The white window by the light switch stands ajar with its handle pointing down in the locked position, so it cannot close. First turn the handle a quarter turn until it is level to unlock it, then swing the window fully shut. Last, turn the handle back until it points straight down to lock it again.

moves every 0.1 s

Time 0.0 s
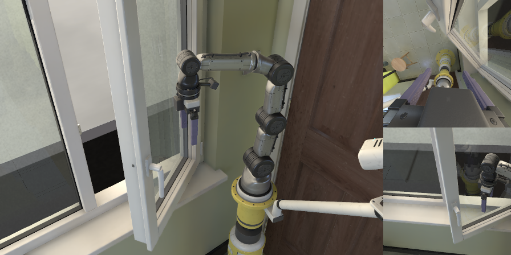C537 R499677471500600500465500594080e566632494

R500500500500500500480
R499503497500501503500
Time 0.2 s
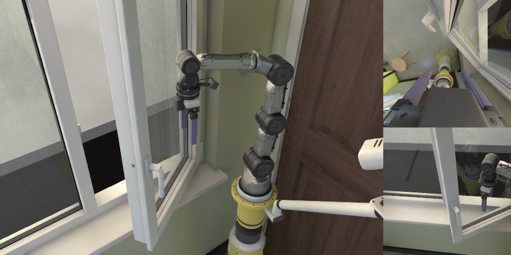C537 R499677470500600500465500594068e566632494

R498507493500504507500
R497512488500506512500
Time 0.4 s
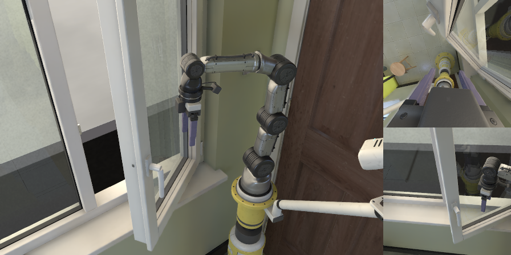C537 R499680468493600500469497595060e569632495

R496517484500507515500
R495519482500508516500
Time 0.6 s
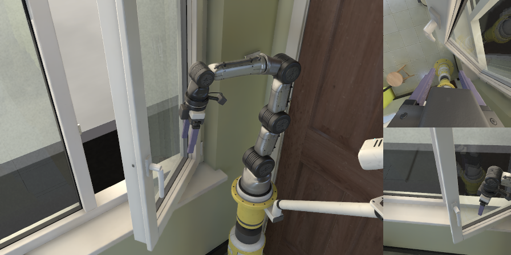C537 R498684465481598501475494597060e573633497

R494521480500509517500
R493522480500509517500
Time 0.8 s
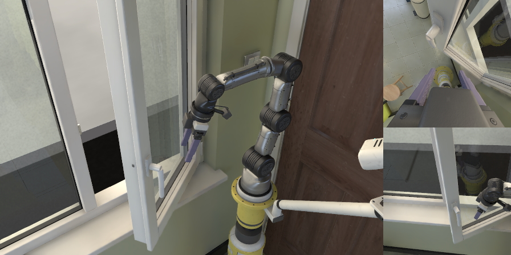C537 R497687461471596503480491598060e575634501

R493523480500508516500
R492523481500508516500
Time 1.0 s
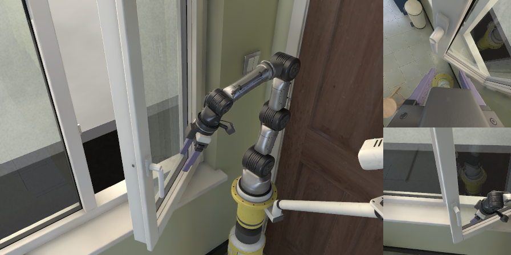C537 R495692457460591505488489599060e574634503

R491522482499509517500
R490523482499509517500
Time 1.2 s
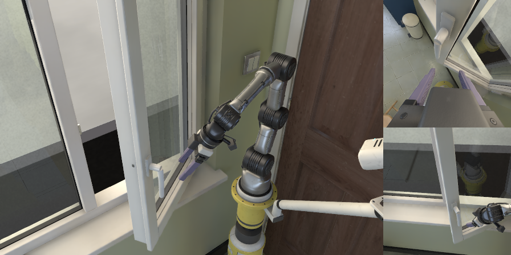C537 R493699452446584509498488599060e571634504

R488523483500508517500
R485522486500508516500
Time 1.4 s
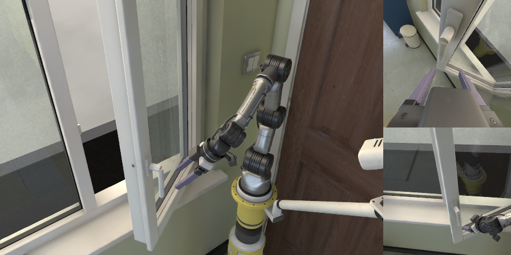C537 R491703449438578512503488599060e568634501

R484522488499509516500
R481522490499509517500
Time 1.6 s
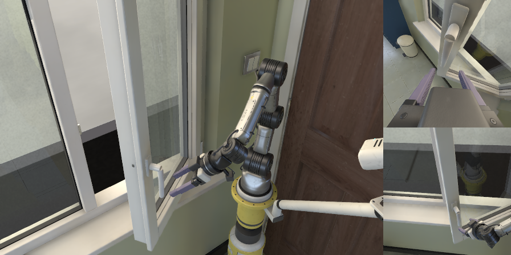C537 R486709445428568517513489599060e564635495

R479521494499508517500
R478517498499508517500
